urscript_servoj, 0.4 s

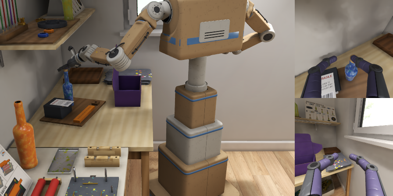R joints -14 57 -41 116 26 14 126, 376 -228 302, 82 57 2, 57 -82 0, 28, tips 0 -23 146, 0 22 147. L joints -26 45 27 101 -15 -35 151, 391 658 257, 73 45 -51, 52 -85 0, 35, tips 0 26 145, 0 -26 146. Torso joints 635. Base. Camera -1385 1072 833, 81 -44 -40, -48 -88 -1
servoj([-0.2419, 0.9884, -0.7173, 2.0218, 0.4493, 0.2470, 2.1947]) # right
rq_move(199) # right
set_thumb([0.000, -0.023, 0.146]) # right
set_index([0.000, 0.022, 0.147]) # right
servoj([-0.4538, 0.7897, 0.4752, 1.7699, -0.2579, -0.6192, 2.6330]) # left
rq_move(184) # left
set_thumb([0.000, 0.026, 0.145]) # left
set_index([0.000, -0.026, 0.146]) # left
set_torso([0.635])
set_base([0.000, 0.000, 0.0000])

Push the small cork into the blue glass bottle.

servoj([-0.2395, 0.9873, -0.7179, 2.0250, 0.4473, 0.2416, 2.1923]) # right
servoj([-0.4265, 0.7667, 0.4229, 1.7147, -0.2095, -0.5895, 2.5800]) # left
rq_move(182) # left
set_thumb([0.000, 0.027, 0.146]) # left
set_base([0.000, 0.000, -0.0004])
